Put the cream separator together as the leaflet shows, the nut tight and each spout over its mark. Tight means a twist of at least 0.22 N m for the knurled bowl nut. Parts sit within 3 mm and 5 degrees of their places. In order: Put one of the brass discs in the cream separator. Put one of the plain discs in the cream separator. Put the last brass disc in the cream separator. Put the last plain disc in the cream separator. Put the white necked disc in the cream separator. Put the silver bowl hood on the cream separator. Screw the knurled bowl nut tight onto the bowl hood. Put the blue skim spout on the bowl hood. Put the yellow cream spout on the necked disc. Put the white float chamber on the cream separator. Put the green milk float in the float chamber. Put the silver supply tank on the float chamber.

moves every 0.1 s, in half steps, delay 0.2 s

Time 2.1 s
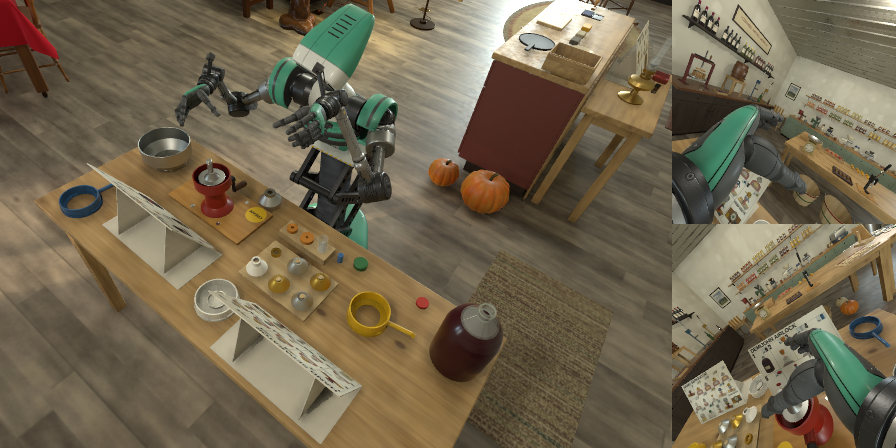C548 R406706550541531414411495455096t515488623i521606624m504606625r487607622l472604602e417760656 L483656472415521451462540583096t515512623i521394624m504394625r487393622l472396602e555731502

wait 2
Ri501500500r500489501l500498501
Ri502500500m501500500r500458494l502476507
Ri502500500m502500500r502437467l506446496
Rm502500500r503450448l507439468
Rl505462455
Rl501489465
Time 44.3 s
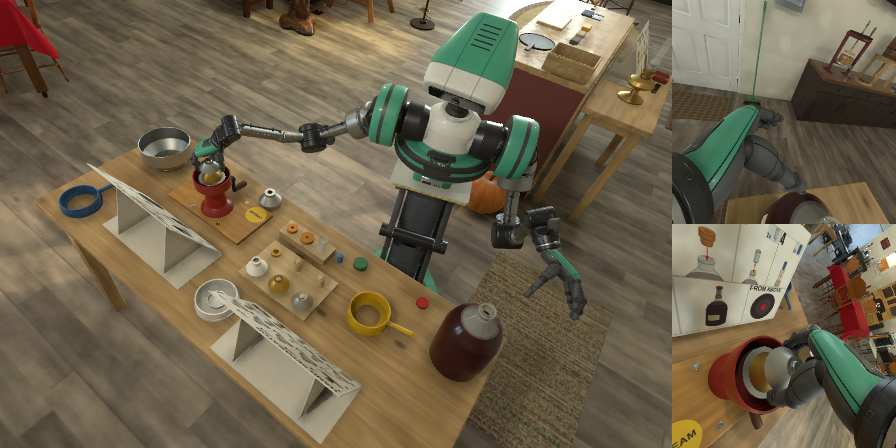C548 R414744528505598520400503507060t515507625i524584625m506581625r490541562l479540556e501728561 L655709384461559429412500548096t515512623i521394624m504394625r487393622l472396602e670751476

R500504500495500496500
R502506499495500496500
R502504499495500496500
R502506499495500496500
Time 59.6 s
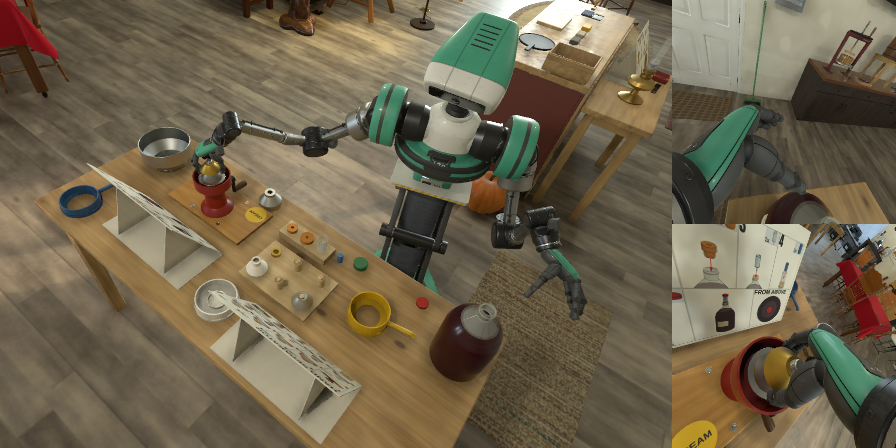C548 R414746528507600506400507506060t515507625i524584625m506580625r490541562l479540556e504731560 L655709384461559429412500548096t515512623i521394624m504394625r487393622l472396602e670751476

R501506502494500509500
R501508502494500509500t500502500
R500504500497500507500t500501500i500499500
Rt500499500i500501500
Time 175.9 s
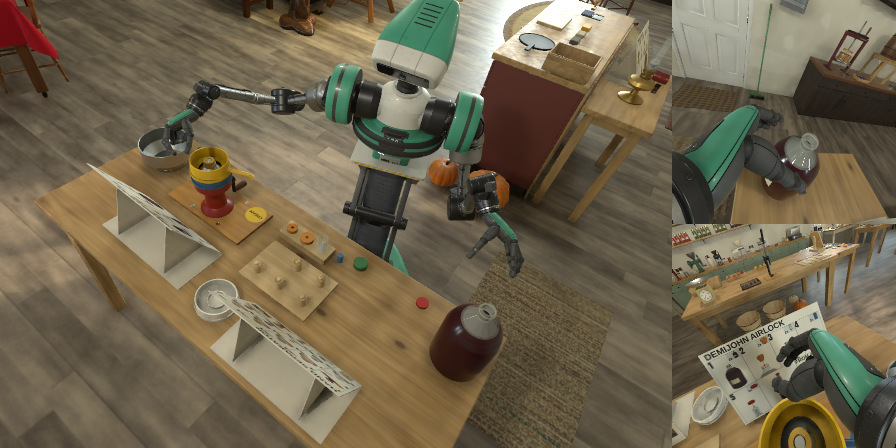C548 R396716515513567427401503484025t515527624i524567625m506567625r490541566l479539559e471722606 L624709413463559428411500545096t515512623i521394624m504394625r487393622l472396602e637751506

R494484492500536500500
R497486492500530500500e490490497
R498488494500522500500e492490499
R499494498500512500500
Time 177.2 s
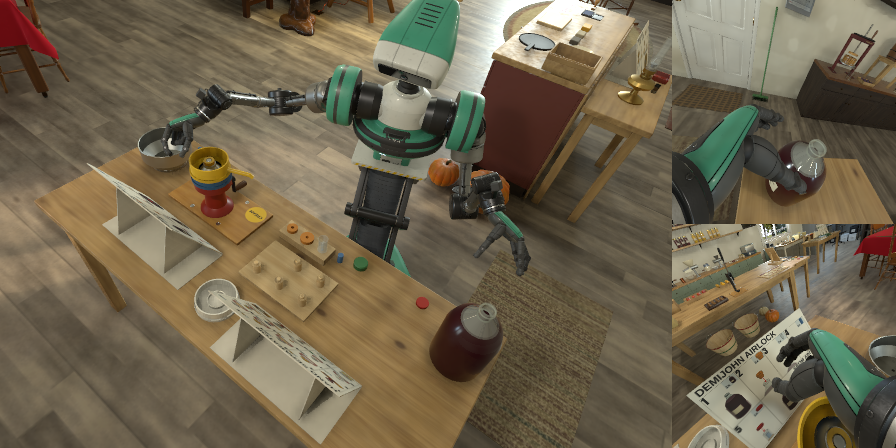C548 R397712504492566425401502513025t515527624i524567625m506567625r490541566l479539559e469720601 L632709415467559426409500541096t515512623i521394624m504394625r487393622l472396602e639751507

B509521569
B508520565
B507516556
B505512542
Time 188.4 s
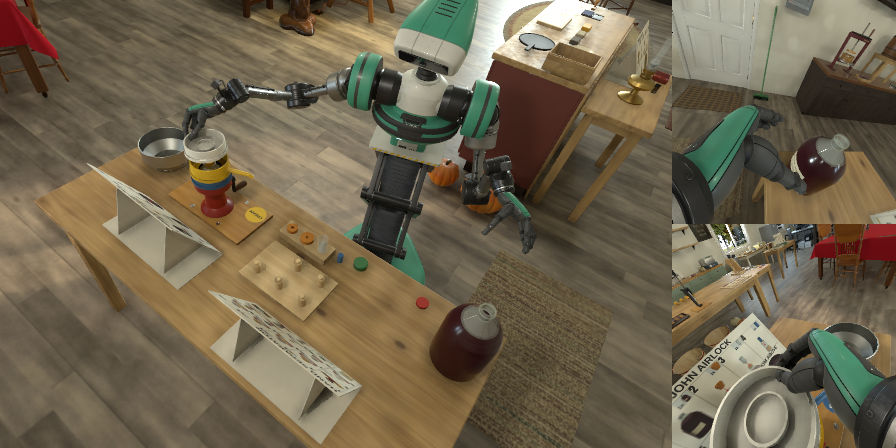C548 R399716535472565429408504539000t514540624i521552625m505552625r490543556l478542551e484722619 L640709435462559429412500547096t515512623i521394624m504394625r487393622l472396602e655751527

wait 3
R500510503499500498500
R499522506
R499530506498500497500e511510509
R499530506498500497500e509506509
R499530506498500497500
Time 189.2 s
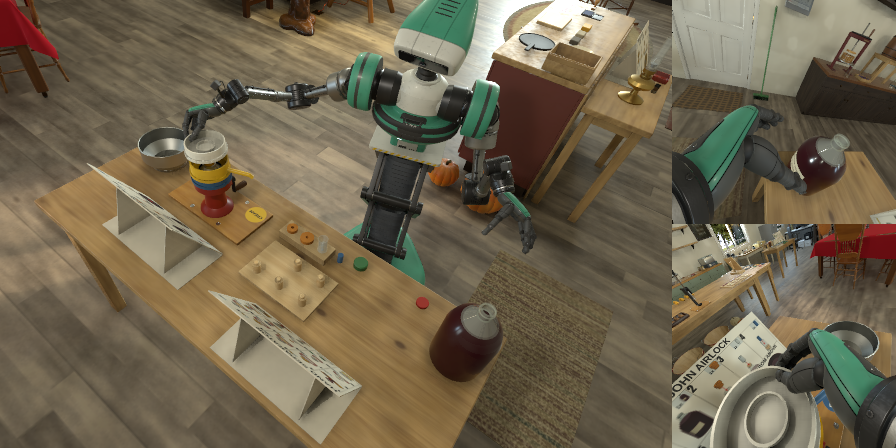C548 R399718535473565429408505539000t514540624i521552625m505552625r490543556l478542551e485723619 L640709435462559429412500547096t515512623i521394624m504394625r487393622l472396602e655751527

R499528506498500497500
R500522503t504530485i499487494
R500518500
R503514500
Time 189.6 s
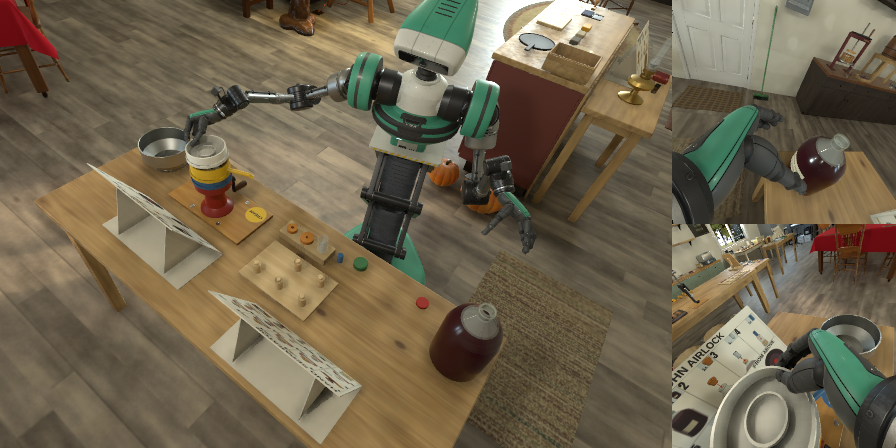C548 R399725536474564428408507539000t514540624i521552625m505552625r490543556l478542551e487725621 L640709435462559429412500547096t515512623i521394624m504394625r487393622l472396602e655751527

R503508500
R503504498
R505502497
R506500498502500503500
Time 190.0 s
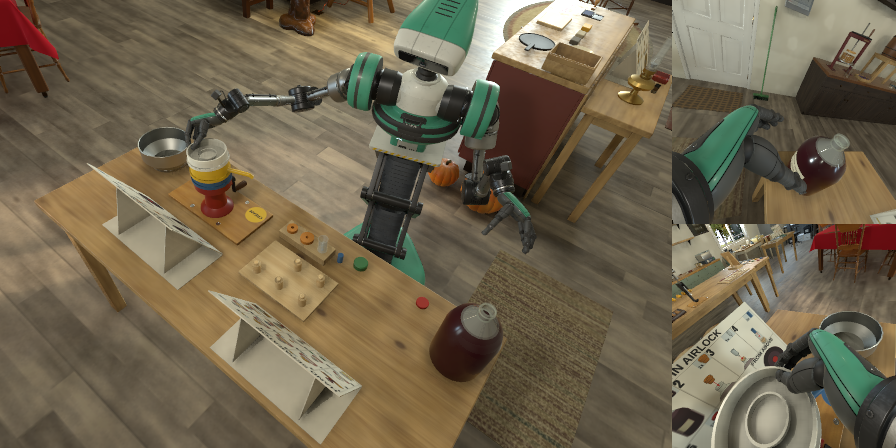C548 R399728536474564428408507539000t514540624i522552625m505552625r490543556l478542551e488726621 L640709435462559429412500547096t515512623i521394624m504394625r487393622l472396602e655751527

R504498499503500508500
R502498499505500511500
R503500498506500513500
R502500499506500513500
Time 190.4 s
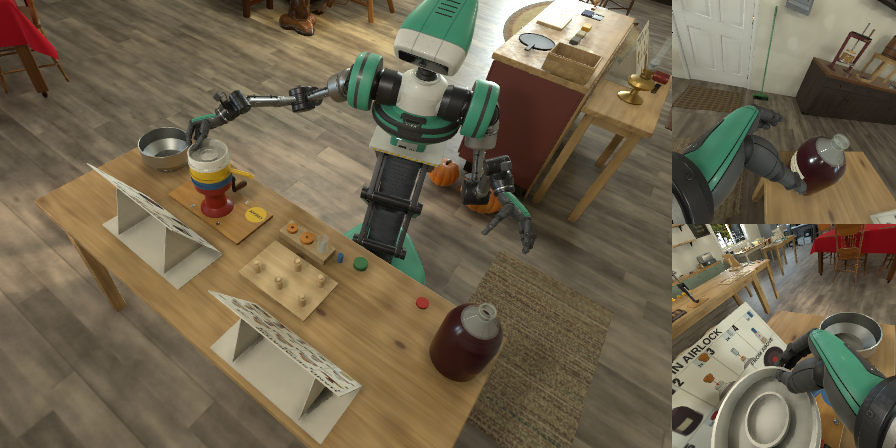C548 R400728536473564429408504539000t514540624i522552625m505552625r490543556l478542551e489727621 L640709435462559429412500547096t515512623i521394624m504394625r487393622l472396602e655751527

R502502499504500509500
R500502500
hold
hold
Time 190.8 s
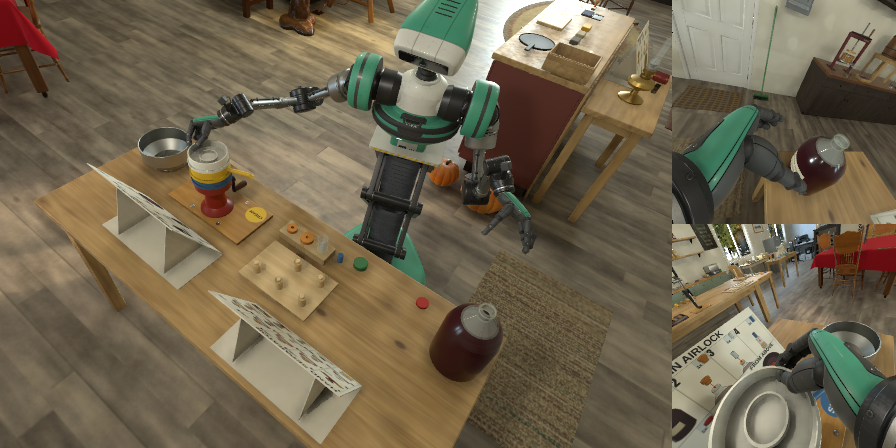C548 R400728535467565431408495539000t514540624i522552625m505552625r490543556l478542551e490728622 L640709435462559429412500547096t515512623i521394624m504394625r487393622l472396602e655751527

Rt502525489i499490496m500486493
R501504502t502521491i499492497m500488494
Rt501519492i499494497m500489494
R500504500t501517494m500490495
Rt500515494i499494498m500491495
Ri499495498
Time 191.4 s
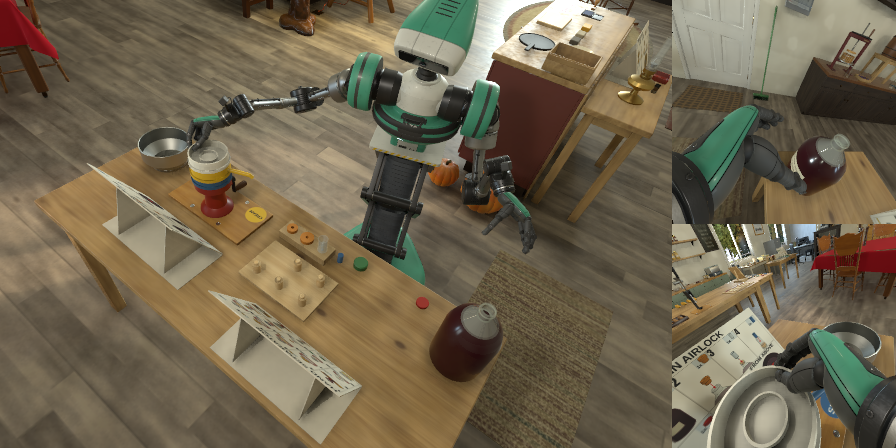C548 R400728536467565431408495539000t514540624i523553625m506552625r490543556l478542551e490728622 L640709435462559429412500547096t515512623i521394624m504394625r487393622l472396602e655751527

Rt500514495m500492496
hold
Rt500513495i499496498
R497502500m500492496
R496502498i499496499
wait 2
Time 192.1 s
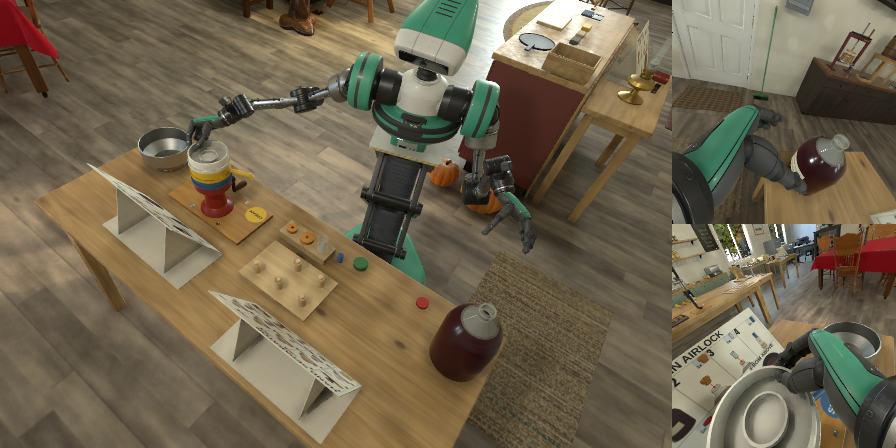C548 R400728536467565431408495539000t514539624i523553625m506552625r490543556l478542551e490728622 L640709435462559429412500547096t515512623i521394624m504394625r487393622l472396602e655751527

hold
hold
R499502498t499512496
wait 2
Rm499493496
R499500498501500502500t499509497i500497499m499494497
Rt500503499i500499500m500498499
Rt500499500i500501500m500501500
R500500500t500499500m500501500
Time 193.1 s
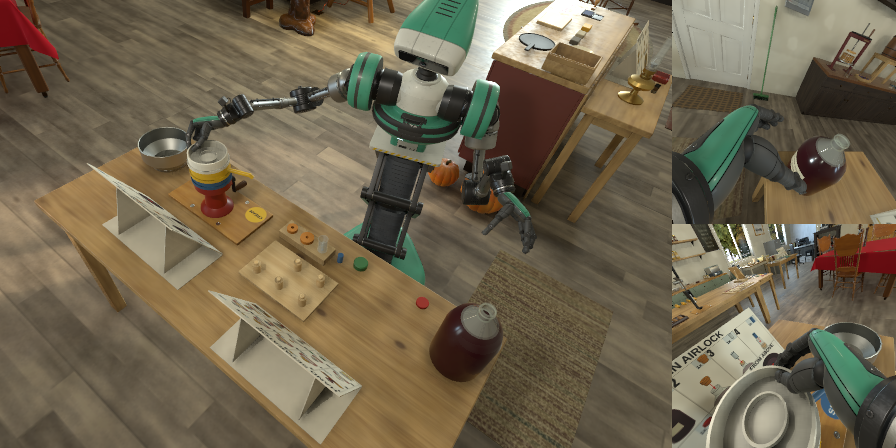C548 R400728535467565432408494539000t515539624i523553625m507552625r490543556l478542551e490728621 L640709435462559429412500547096t515512623i521394624m504394625r487393622l472396602e655751527

Rt500498500i500502500m500502500
Rt500498500i500503500m500502500
Rt500495500i500506500m500507500r500499501l500499501
Rt500494500i500507500m500509500r500499502l501498503
Rm499507500r500498506l501498505
Ri500503500r500499504
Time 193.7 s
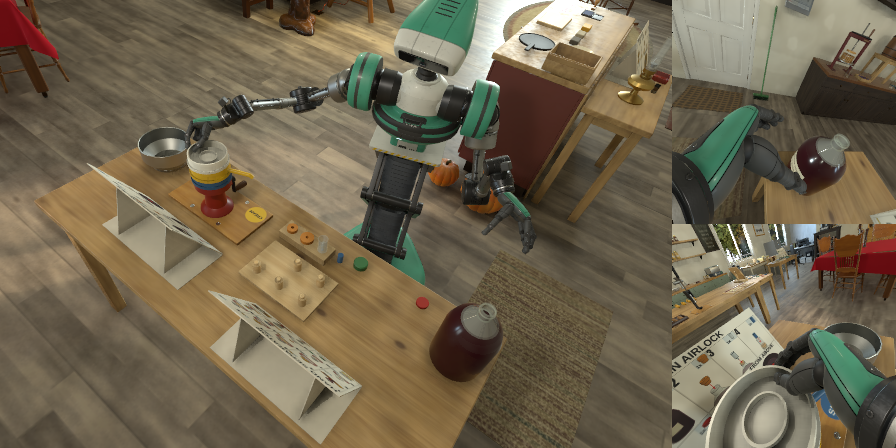C548 R400728535467565432408494539006t515535624i523557625m507556626r490543556l478541551e490728621 L640709435462559429412500547096t515512623i521394624m504394625r487393622l472396602e655751527

Rr500498506
Rr500499505l500500502
R500496500r500499503
R500474500r500500502l500500502e490486502
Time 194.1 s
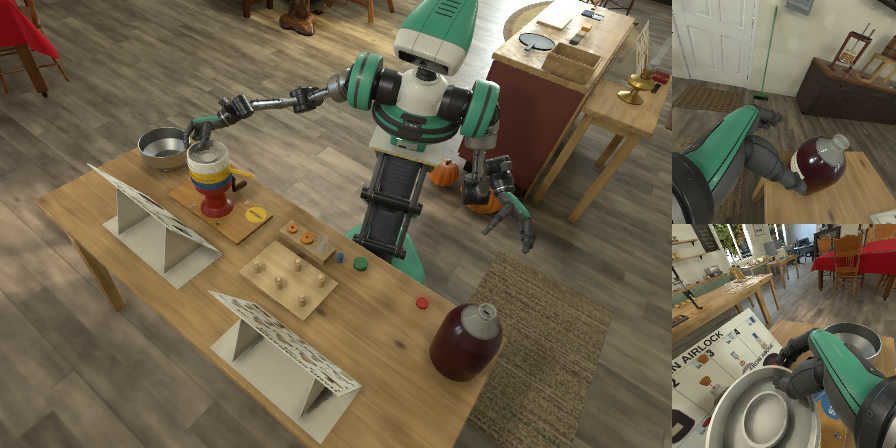C548 R400728535467565432408494539017t515531624i523562625m506563626r490541562l479539556e490728621 L640709435462559429412500547096t515512623i521394624m504394625r487393622l472396602e655751527

R500454500l500500502e486484498
R500462500e495504482
R501484502e509532467
Re518546456
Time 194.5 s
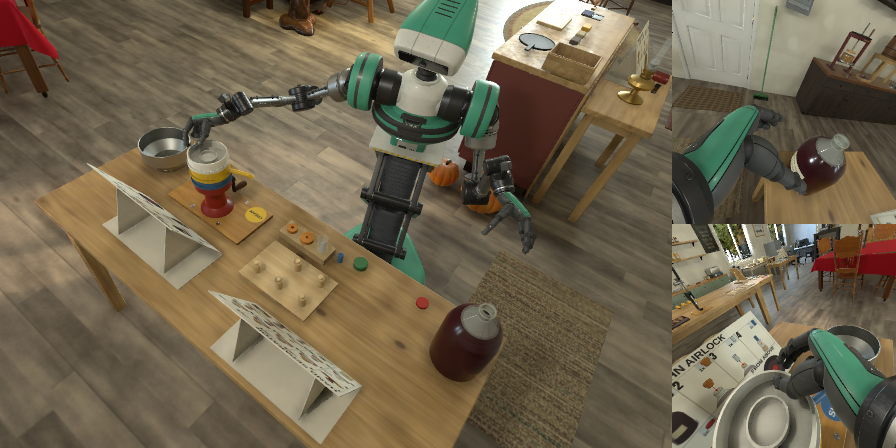C548 R400724535466565432408494539017t515531624i523563625m506563626r490540566l478539558e488726621 L640709435462559429412500547096t515512623i521394624m504394625r487393622l472396602e655751527

Re519548450
Re521544446
Rt500499500i500501500m500501500e521540443
R519484492503494500500t500493500i500507500m500507500e514524461
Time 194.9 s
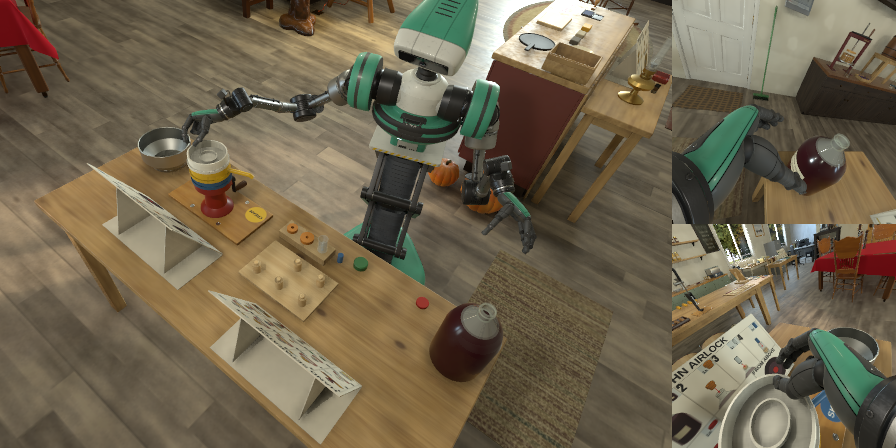C548 R400722535467565431408494539017t515531624i523563625m506563626r490540566l478539559e491733613 L640709435462559429412500547096t515512623i521394624m504394625r487393622l472396602e655751527

R541466481507486503500t500488500i500512500m500512500
R566462469512478506500t500484500i500516500m500516500
R586472459516470509500t500483500i500517500m500517500
R597486454517466510500t500487500i500513500m500512500e506500523
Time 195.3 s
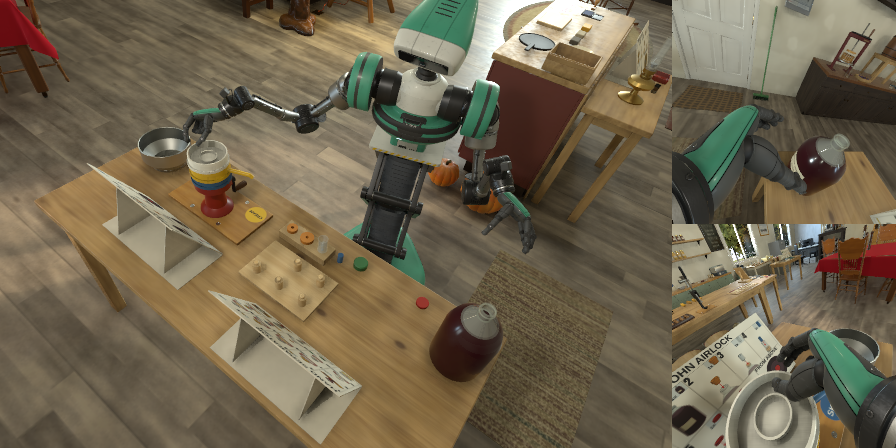C548 R404719533469566431407493535030t515524625i523569625m506569626r490540566l478539559e493739606 L640709435462559429412500547096t515512623i521394624m504394625r487393622l472396602e655751527

R599494453517466510500e506498525
R599504453519464509500e506496523
R600512452517464507500e505496518
R600520452517464507500
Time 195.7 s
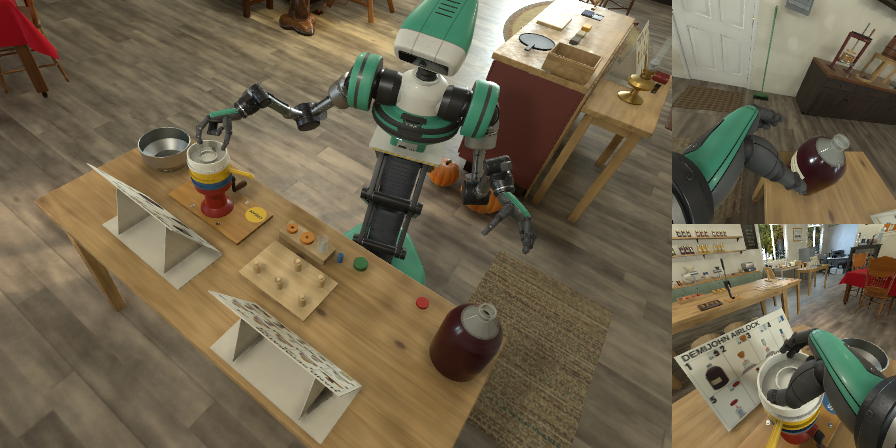C548 R422715525479572434402483513064t515508625i523587625m506586626r490540566l478539559e494738610 L640709435462559429412500547096t515512623i521394624m504394625r487393622l472396602e655751527

R599528453517464507500
R597534454516464509500
R597540454516466509500e499494513
R597542454516466509500e492490510
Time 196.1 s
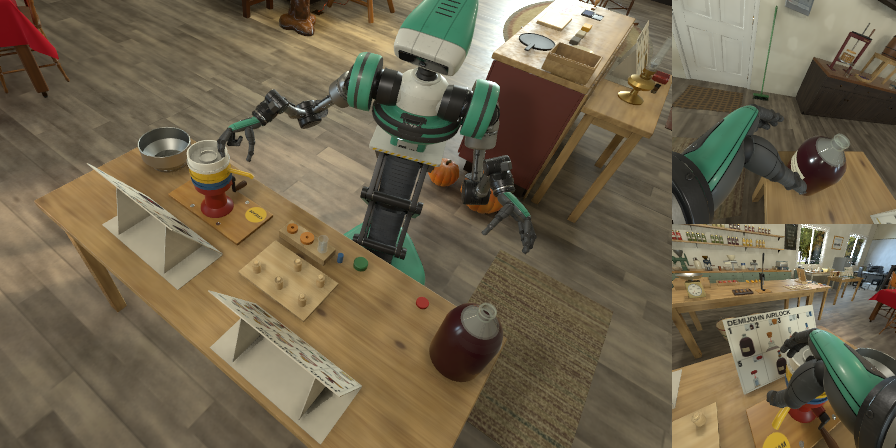C548 R446720514491580441404477483066t515506625i523587625m506587626r490540566l478539559e496738613 L640709435462559429412500547096t515512623i521394624m504394625r487393622l472396602e655751527

R594544456517466507500e488488504
R593546455517468507500e486490498
R593548455516468509500e483488490
R593550455516468509500
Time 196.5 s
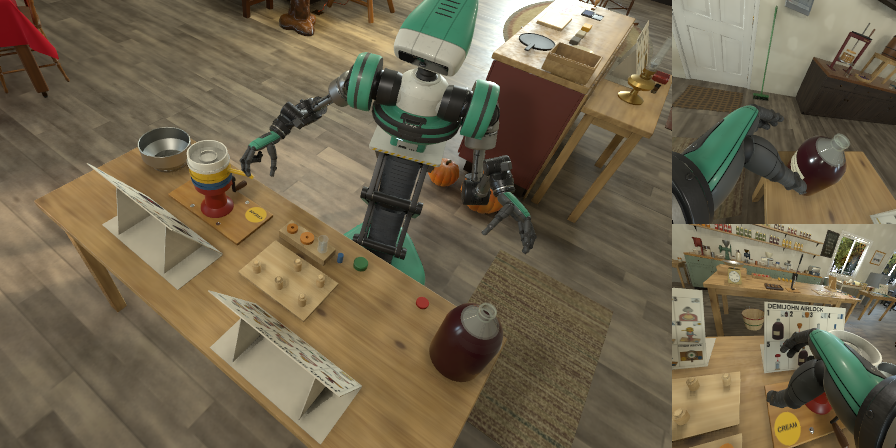C548 R463728506498586448411475461066t515506625i523587625m506587626r490540566l478539559e494737615 L640709435462559429412500547096t515512623i521394624m504394625r487393622l472396602e655751527

R593550455516468509500
R593550455515468507500
R593550455515468507500
R593550455517468507500
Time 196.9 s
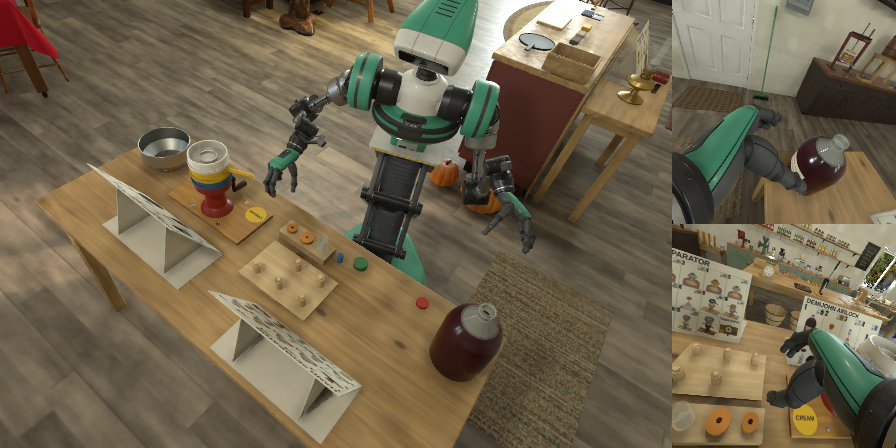C548 R482738497503591459424475440066t515506625i523587625m506587626r490540566l478539559e491735611 L640709435462559429412500547096t515512623i521394624m504394625r487393622l472396602e655751527

R593550455516466509500
R593550455515466507500
R593550455515468507500
R594550453516468509500
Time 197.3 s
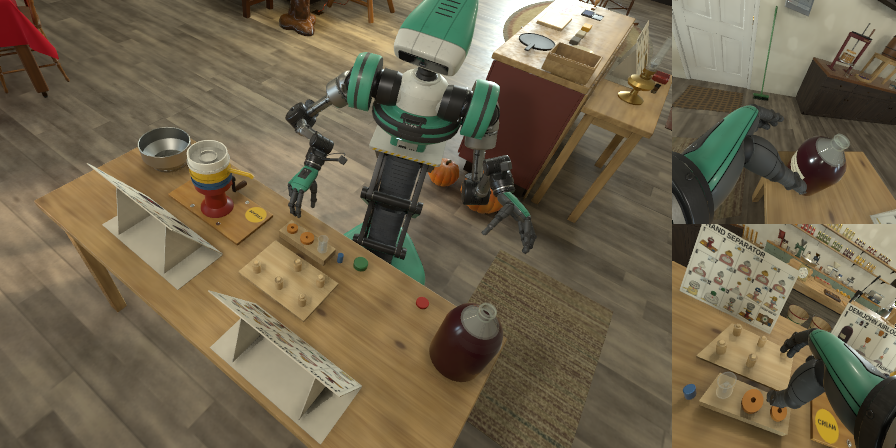C548 R501749488506595471442479421066t515506625i523587625m506587626r490540566l478539559e489736600 L640709435462559429412500547096t515512623i521394624m504394625r487393622l472396602e655751527

R594550453516468509500
R594550453515468507500
R596550455515468507500
R596550455515468507500
